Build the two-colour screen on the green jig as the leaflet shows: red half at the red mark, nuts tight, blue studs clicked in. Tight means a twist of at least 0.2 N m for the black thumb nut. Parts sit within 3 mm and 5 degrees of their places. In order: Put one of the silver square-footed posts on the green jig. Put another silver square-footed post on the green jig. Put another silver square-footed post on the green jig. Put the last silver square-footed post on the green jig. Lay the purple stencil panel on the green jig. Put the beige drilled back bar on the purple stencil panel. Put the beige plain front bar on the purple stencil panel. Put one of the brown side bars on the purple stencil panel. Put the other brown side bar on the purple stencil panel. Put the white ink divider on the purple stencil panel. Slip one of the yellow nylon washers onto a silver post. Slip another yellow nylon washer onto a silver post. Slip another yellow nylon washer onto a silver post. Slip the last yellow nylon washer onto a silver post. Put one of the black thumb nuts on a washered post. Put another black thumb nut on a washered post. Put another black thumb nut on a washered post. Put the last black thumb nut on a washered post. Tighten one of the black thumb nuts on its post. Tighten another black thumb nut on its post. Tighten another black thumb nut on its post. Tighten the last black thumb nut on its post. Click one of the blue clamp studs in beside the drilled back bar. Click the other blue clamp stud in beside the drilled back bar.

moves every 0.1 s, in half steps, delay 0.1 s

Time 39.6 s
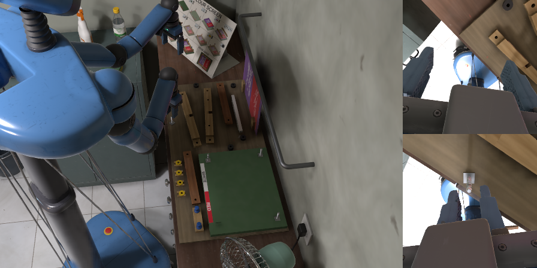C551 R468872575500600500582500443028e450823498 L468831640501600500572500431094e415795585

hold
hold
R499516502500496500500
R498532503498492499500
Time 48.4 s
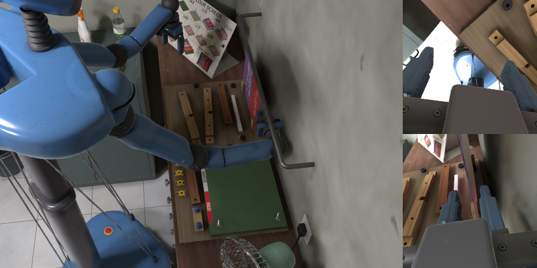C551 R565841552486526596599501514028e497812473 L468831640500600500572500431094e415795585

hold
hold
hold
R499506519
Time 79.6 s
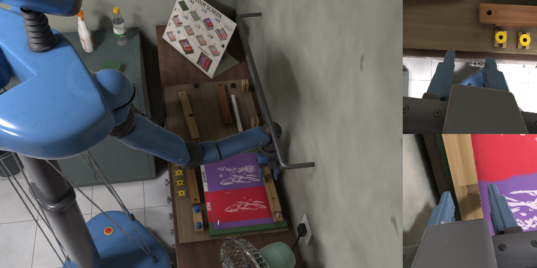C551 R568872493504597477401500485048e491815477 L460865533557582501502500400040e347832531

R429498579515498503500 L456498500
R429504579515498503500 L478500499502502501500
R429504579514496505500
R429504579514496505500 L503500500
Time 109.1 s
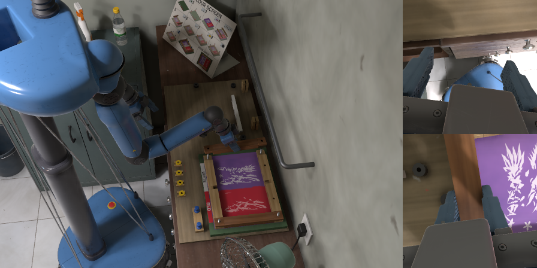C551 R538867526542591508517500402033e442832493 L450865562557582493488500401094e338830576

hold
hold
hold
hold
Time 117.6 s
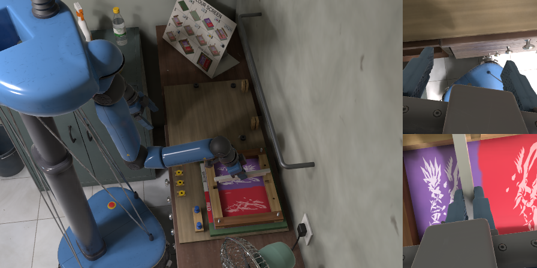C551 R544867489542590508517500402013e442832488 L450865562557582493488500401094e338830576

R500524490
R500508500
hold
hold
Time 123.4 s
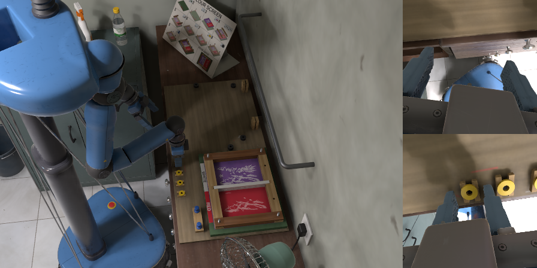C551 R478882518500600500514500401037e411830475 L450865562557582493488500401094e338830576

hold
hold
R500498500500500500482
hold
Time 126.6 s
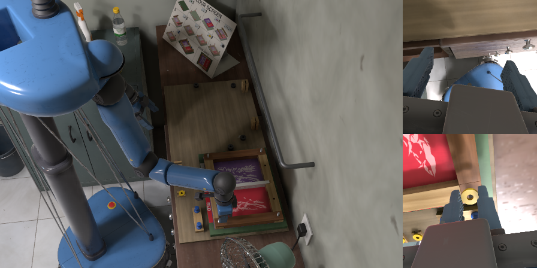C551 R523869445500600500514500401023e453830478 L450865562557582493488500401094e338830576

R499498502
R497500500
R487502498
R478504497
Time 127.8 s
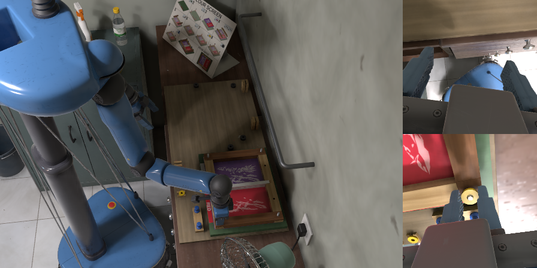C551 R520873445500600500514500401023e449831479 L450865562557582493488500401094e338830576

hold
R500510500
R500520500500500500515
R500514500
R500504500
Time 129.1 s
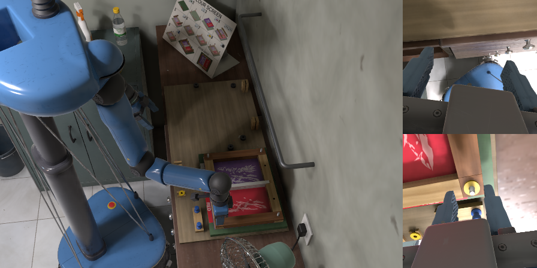C551 R519869446501600499514499401038e449831479 L450865562557582493488500401094e338830576

R452484581499504494500
R450488580499504494500
R459492564499504494500
R473496545501502496500
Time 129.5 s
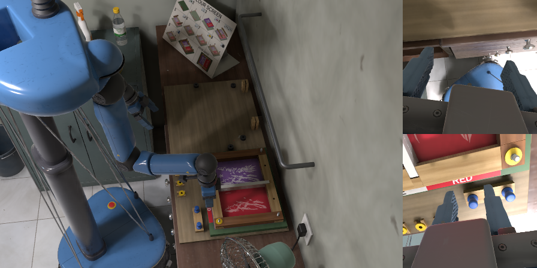C551 R509866463505600498511497401038e436833486 L450865563557582493488500401094e338830576

R487500522
hold
hold
hold
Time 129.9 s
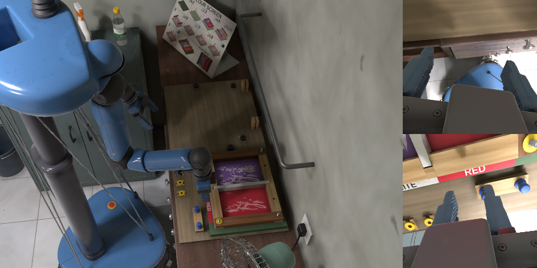C551 R506865467507600498510498401038e430833488 L450865562557582493488500401094e338830576

hold
R499498502 B497495502
B491487506
B486479510
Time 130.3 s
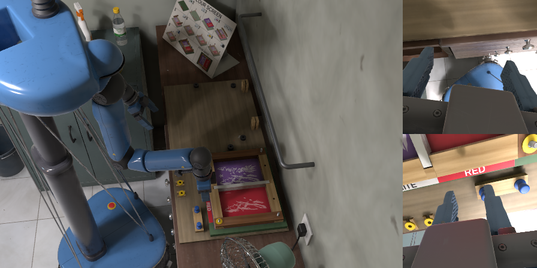C551 R507865467507600498510497401038e430833487 L450865562557582493488500401094e338830575

B482473512
B480470513
B480469514
B482472513
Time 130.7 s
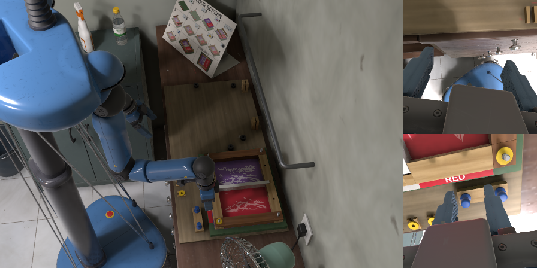C551 R510865456507600499514498401038e432833476 L449865549557582496492500400094e337830560

B485477510
B490485507
B495493504
B497495503
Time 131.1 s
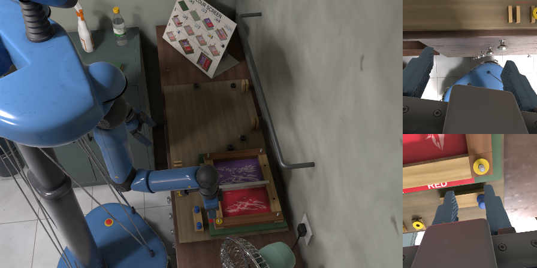C551 R513866449507600499517498401038e435833465 L450865540557582497495501400094e337830547

B494489505
B489480508
B485473511
B482468513
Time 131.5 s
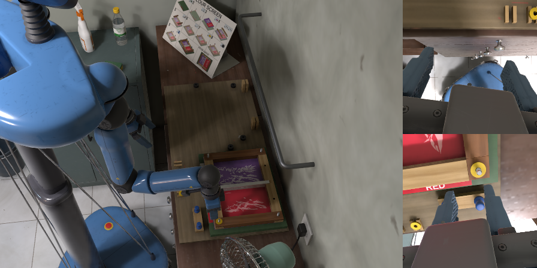C551 R515865447507600498519497402038e436833461 L450866537557582498497499400094e338830540

B482467513
B483470512
B487476511
B491483508
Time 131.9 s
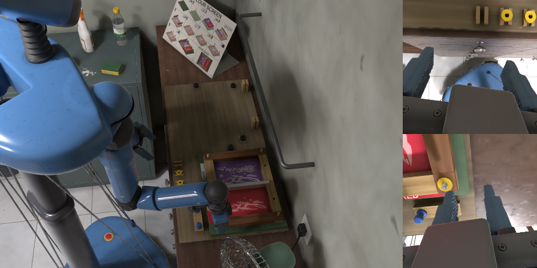C551 R521866434507600500523498403038e441833447 L452865521557582501500501400094e339830523

B496492504
hold
hold
hold
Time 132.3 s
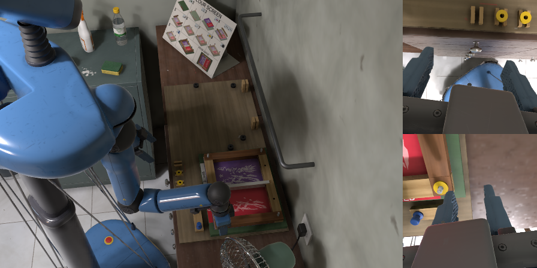C551 R522865433507600499524498403038e443833443 L453865519557582501502500400094e340830517

hold
hold
hold
hold
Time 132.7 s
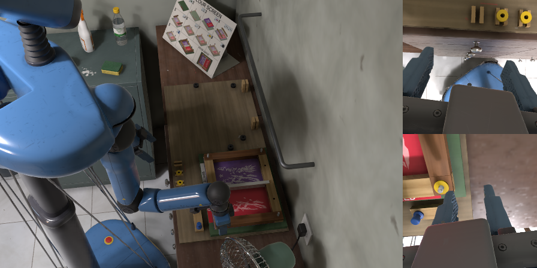C551 R522865433507600499524498403038e443833443 L453865519557582501502500400094e340830518

hold
R493502524
R484506547502502501500
R476510569503504502500
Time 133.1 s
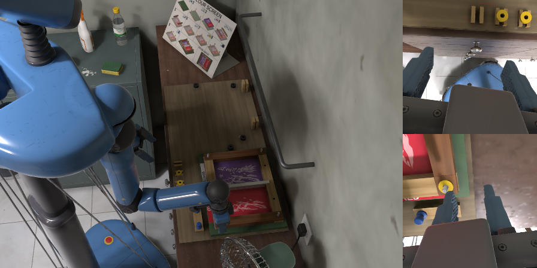C551 R521866437507600499524498403038e442833443 L453865519557582501502500400094e340830517

R468512583503504502500
R460514587502504504500
R452516584502504504500
R446514579502504504500
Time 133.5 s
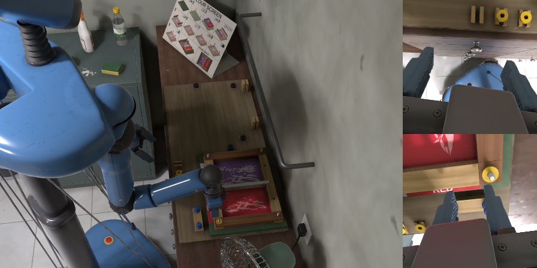C551 R513869454504600500520499402038e436833442 L453865519557582501502500400094e340830517

R438514576502504504500
R433516570502504504500
R428516564500504503500
R422516555500504503500
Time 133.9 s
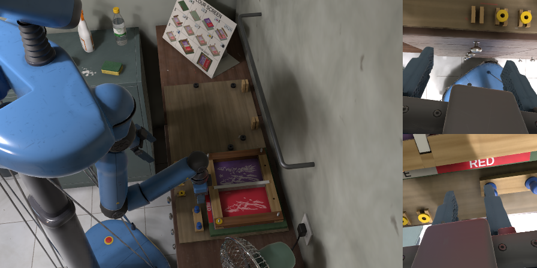C551 R500872471502600500517500401038e430832437 L453865519557582501502500400094e340830517

R422516548502504504500
R436512535500504503500
R452508522500504503500
R475506511
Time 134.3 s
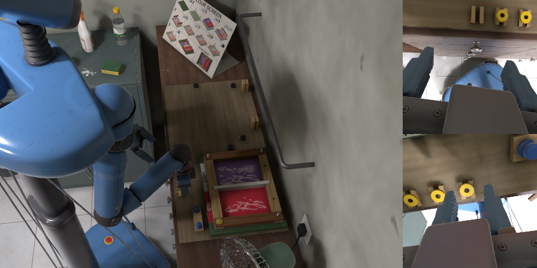C551 R485875480501600499514499401038e426830428 L452865519557582501502500400094e340830517

R492502504
hold
hold
R503522500
R503544500
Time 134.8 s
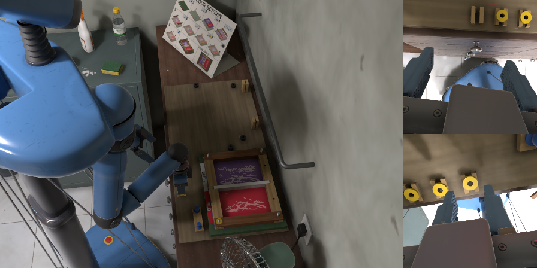C551 R483876481500600500514500401038e426830426 L453865519557582501502500400094e340830517

R501542498
R501528498
R501514498
R500506500
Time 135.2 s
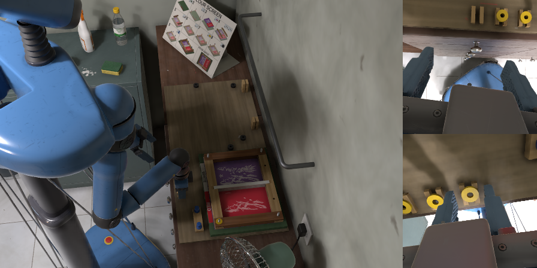C551 R483884481500600500514500401038e425830426 L453865519557582501502500400094e340830517

hold
R500498500500500500481
hold
hold
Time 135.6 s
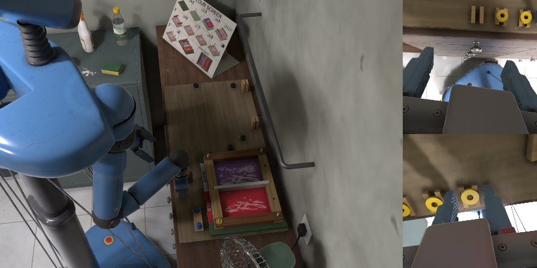C551 R483885481500600500514500401038e425830426 L453865519557582501502500400094e340830517

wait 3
R500500500500500500495
hold
hold
R500472500
R506444499
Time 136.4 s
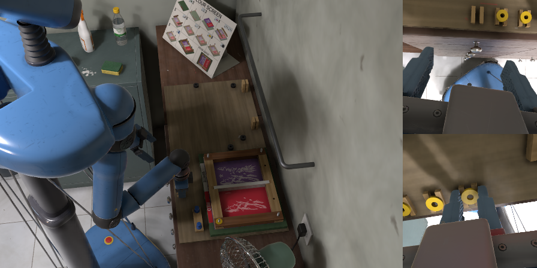C551 R483884481500600500514500401023e425830426 L453865519557582501502500400094e340830517

R533440492
R564450482
R591470476
R604488471
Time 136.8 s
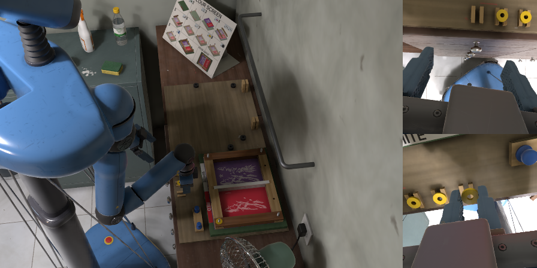C551 R490873479500600501514501401023e428831432 L452865519557582501502500400094e340830517

R608496469
R610496470
R607494471
R605494469
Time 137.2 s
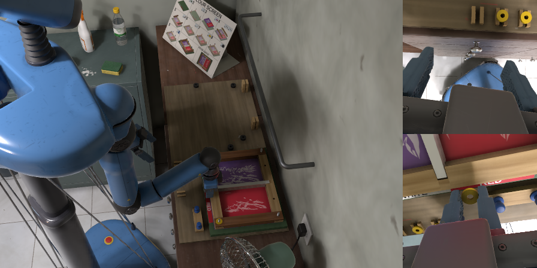C551 R513871472499600501514501401023e442833443 L453865520557582501502500400094e340830517

R607496471
R608496469
R608496469
R607494471
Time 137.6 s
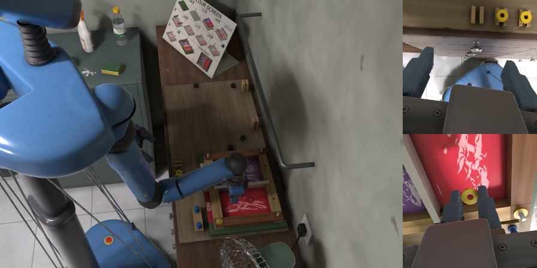C551 R536870465499600500514501401023e462831447 L452865519557582501502500400094e340830517

R609494472
R607494471
R607494471
R604496471500498497500
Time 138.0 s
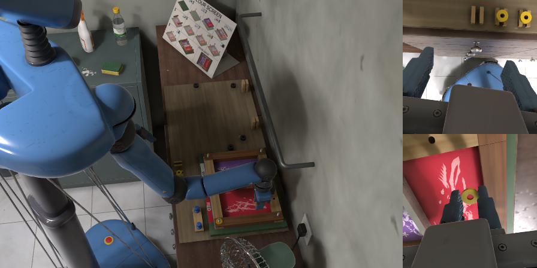C551 R560869459499600500514500401023e482824448 L453865519557582501502500400094e340830517

R582500478
R556504486
R529502494
R508500499
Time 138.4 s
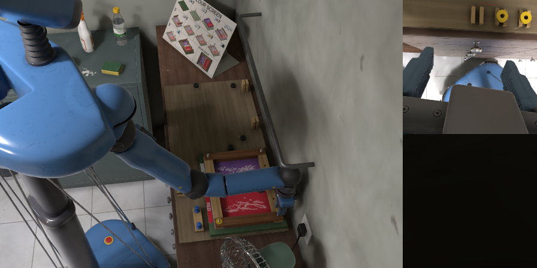C551 R578869453500600500514500401023e498815447 L453865519557582501502500400094e340830517

hold
hold
hold
R500500500
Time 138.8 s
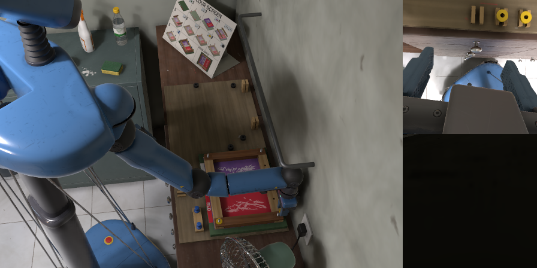C551 R579869453500600500514500401023e499814447 L452865519557582501502500400094e340830517

R494502498
R481504496
R478506497
R490508497
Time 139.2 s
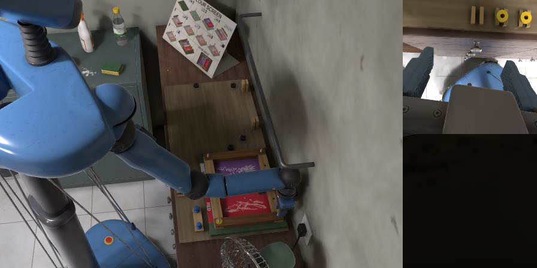C551 R577870453500600500514500401023e497815447 L453865519557582501502500400094e340830517

R498510499
R502512501
R502512501
R500506500
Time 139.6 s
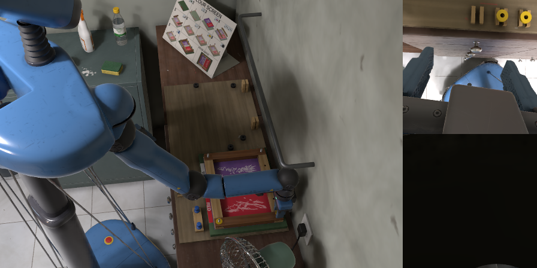C551 R576872453500600500514500401023e496816447 L453865519557582501502500400094e340830517

hold
hold
hold
R500510500
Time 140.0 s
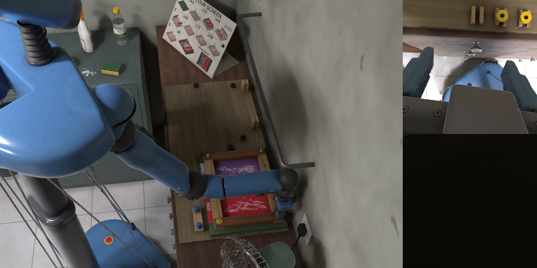C551 R576873453500600500514500401023e496816447 L453865519557582501502500400094e340830517

R500520500500500500515
R500514500
R500504500
hold
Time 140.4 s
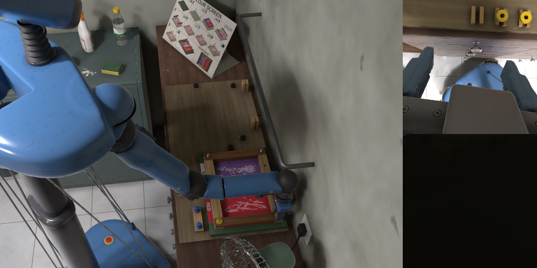C551 R576875453500600500514500401023e496816447 L453865519557582501502500400094e340830517

hold
hold
R499496502
R493474503
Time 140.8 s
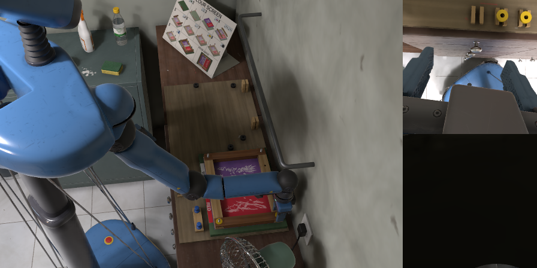C551 R576875453500600500514500401038e496816447 L453865519557582501502500400094e340830517

R481456506
R448468522
R416492536
R399506541
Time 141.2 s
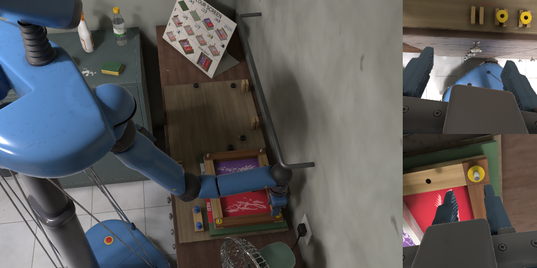C551 R568869456500600500514500401038e491820448 L453865519557582501502500400094e340830517

R397508542
R399510541
R399510541
R399510541
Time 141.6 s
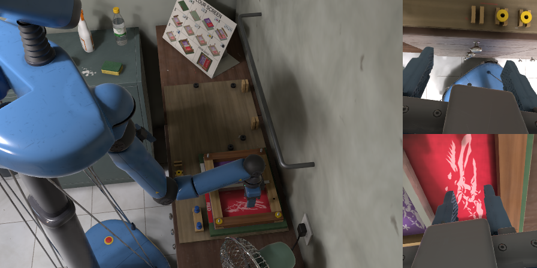C551 R546870465501600500514500401038e472828449 L452865519557582501502500400094e340830517

R399510541
R398508543
R397508542
R399510541
